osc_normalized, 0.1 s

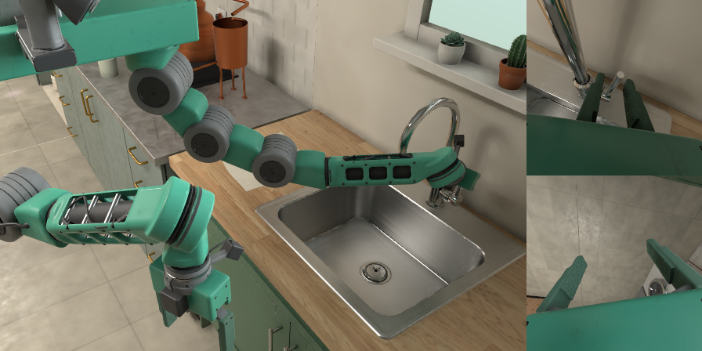R 514 67 1163, 0 1 -100, 90 44 1, 104. L 341 914 1042, -26 79 -56, 96 29 -4, 32. Base. Camera 986 -95 1810, -70 42 -58, 52 86 0

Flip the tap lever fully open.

[0.000, 0.000, 0.000, 0.000, 0.000, 0.000, -1.00, -0.007, 0.018, -0.004, 0.000, 0.000, 0.000, 0.39, 0.000, 0.000, 0.000]
